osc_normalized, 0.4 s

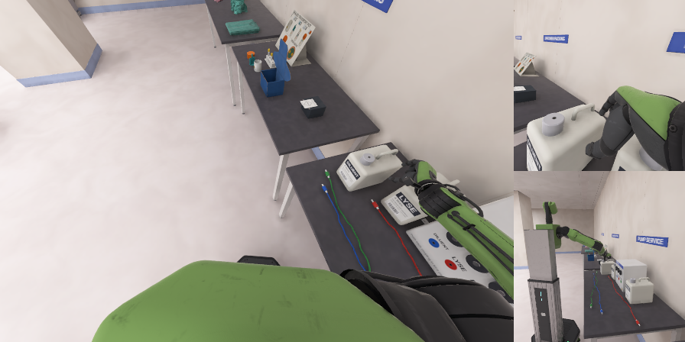R 498 -506 234, 52 9 -85, 68 -65 35, 40, tips 15 9 124, 15 84 125, 6 44 74, -10 40 66. Base. Head 4 58. Camera 119 4 783, 53 4 -85, 7 -100 0

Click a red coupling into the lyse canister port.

[-0.245, 0.073, -0.472, 0.345, 0.024, -0.187, 0.18, 0.000, 0.000, 0.000, 0.000, 0.000, 0.000, 0.000, 0.000, 0.000, 0.000, 0.000, 0.000, 0.000, 0.000, 0.000, 0.000, 0.000]
